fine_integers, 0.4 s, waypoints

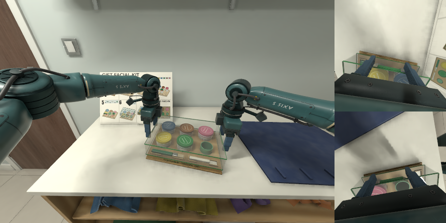R 476 -223 69, 0 -2 -100, -97 22 -1, 80. L 544 75 69, -1 2 -100, 97 -22 -2, 80. Base. Camera 120 1 400, 87 1 -49, 1 -100 0
47558,-22305,6874,19500,-24514,283,7975,54372,7519,6931,-24381,-19403,-120,7963,0,0,0

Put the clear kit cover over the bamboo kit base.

47636,-21343,5302,19630,-24627,140,7987,53962,6426,5253,-24556,-19404,77,7952,-11,-24,-1
